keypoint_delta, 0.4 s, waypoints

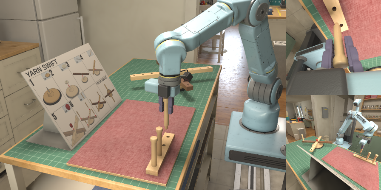R 73 400 799, 0 100 1, -85 0 53, 19. Base. Camera 551, -1 40 92, 100 2 0

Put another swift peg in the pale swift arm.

R552482630481499504519500492 B500500500
